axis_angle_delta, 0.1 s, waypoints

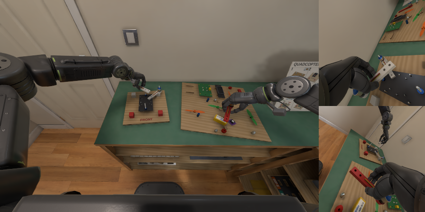R 430 -322 173, 2 3 -100, 49 87 3, 14, tips 13 28 103, 19 54 105, 6 53 104, -8 36 47, -18 35 43. L 620 109 155, 4 0 -100, -82 57 -3, 14, tips 13 -26 104, 20 -53 105, 5 -53 105, -8 -36 47, -18 -35 43. Base. Head 0 50. Camera 131 -1 564, 64 0 -77, 0 -100 0

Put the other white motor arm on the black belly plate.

right position: 0.0 0.0 0.1; gripper: 0.0; thumb: 0.1 1.0 -0.3; index: 0.0 -0.5 -0.2; middle: -0.1 -0.5 -0.2; ring: 0.0 -0.1 0.0; little: 0.0 0.0 0.0
left position: 3.0 4.0 -3.0; rotation: 0.01 -0.08 -1.00 5.5; gripper: 0.0; thumb: 0.1 -1.1 -0.3; index: 0.0 0.5 -0.2; middle: -0.1 0.6 -0.2; ring: 0.0 0.2 0.1; little: 0.1 0.1 0.0
base: 0.0 0.0 0.0
head: -0.3 0.0
